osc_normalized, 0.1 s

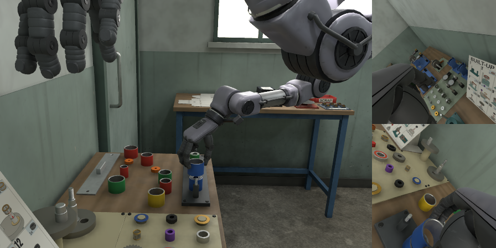R 273 -290 102, 4 0 -100, 100 -6 4, 44, tips 14 18 124, 23 77 125, 5 78 125, -12 43 56, -28 40 51. L 679 185 465, 0 0 -100, -65 -76 0, 96, tips 15 12 123, 26 -105 124, 5 -106 125, -16 -106 122, -40 -102 103. Base. Camera 731 492 484, -45 -85 -27, -88 47 2

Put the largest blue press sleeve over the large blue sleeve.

[0.000, 0.000, -0.017, -0.008, 0.006, 0.000, 0.40, 0.000, 0.000, 0.000, 0.000, 0.000, 0.000, 0.000, 0.000, 0.000, 0.000, 0.000, 0.000, 0.000, 0.000, 0.000, 0.000, 0.000, 0.000, 0.000, 0.000, 0.000, -1.00, 0.000, 0.000, 0.000, 0.000, 0.000, 0.000, 0.000, 0.000, 0.000, 0.000, 0.000, 0.000, 0.000, 0.000, 0.000, 0.000, 0.000, 0.000]
